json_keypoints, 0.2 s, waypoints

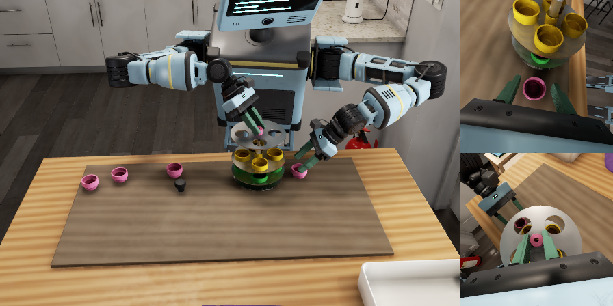R 437 24 196, 27 60 -75, 91 -42 0, 24. L 417 159 67, 10 -66 -74, -99 -17 1, 62. Base. Camera 1614 87 920, -82 -10 -57, -12 99 -1
{"right": {"points": [404.6, -47.4, 286.1, 417.5, 33.7, 195.8, 457.5, 15.3, 195.7]}, "left": {"points": [404.6, 238.6, 156.0, 376.5, 152.3, 67.4, 457.6, 165.9, 66.6]}, "base": [0.0, 0.0, 0.000]}

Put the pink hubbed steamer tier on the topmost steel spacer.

{"right": {"points": [404.2, -45.8, 285.0, 427.9, 30.3, 194.8, 446.2, 21.9, 194.7]}, "left": {"points": [404.5, 238.3, 156.7, 376.5, 152.0, 68.0, 457.6, 165.6, 67.3]}, "base": [-0.1, -0.2, 0.000]}
